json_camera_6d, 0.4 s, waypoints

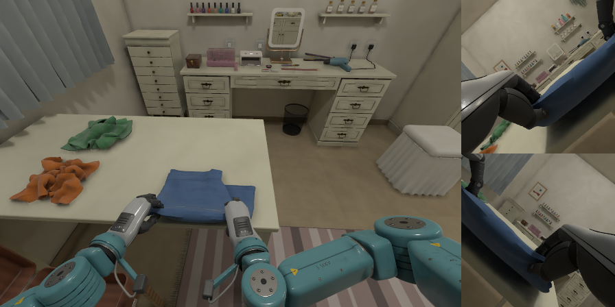R -1 162 505, -13 22 97, -10 -97 21, 3, tips 15 37 124, 20 55 125, 2 54 125. L -196 156 512, 13 22 97, -12 97 -20, 3, tips 17 -38 124, 22 -56 126, 6 -56 126. Base. Head -5 41. Camera 1306, 0 -76 -66
{"right": {"position": [-0.001, 0.162, 0.505], "rotation": [-0.986, 0.073, -0.149, -0.103, -0.973, 0.206], "gripper": 0.003, "thumb": [0.015, 0.037, 0.124], "index": [0.020, 0.055, 0.125], "middle": [0.002, 0.054, 0.125]}, "left": {"position": [-0.196, 0.156, 0.512], "rotation": [0.984, 0.093, -0.153, -0.123, 0.972, -0.201], "gripper": 0.003, "thumb": [0.017, -0.038, 0.124], "index": [0.022, -0.056, 0.126], "middle": [0.006, -0.056, 0.126]}, "base": [0.000, 0.000, 0.000], "head": [-0.088, 0.714]}

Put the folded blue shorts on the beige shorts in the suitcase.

{"right": {"position": [0.000, 0.121, 0.480], "rotation": [-0.986, 0.040, -0.163, -0.101, -0.919, 0.381], "gripper": 0.000, "thumb": [0.020, 0.074, 0.104], "index": [0.019, 0.029, 0.111], "middle": [0.005, 0.041, 0.118]}, "left": {"position": [-0.195, 0.115, 0.487], "rotation": [0.984, 0.072, -0.161, -0.128, 0.918, -0.376], "gripper": 0.000, "thumb": [0.021, -0.074, 0.104], "index": [0.019, -0.030, 0.113], "middle": [0.005, -0.041, 0.118]}, "base": [0.000, 0.000, 0.000], "head": [-0.088, 0.714]}
